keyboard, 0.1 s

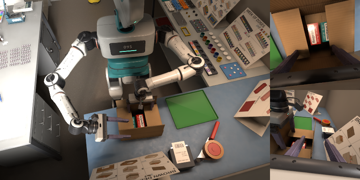R -53 865 314, 88 45 12, 13 1 -99, 76. L 20 973 479, 0 100 0, -99 0 -12, 128. Base. Camera 1086, -1 84 54, 100 1 0

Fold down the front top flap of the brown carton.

R> d17 f1 s16 j2
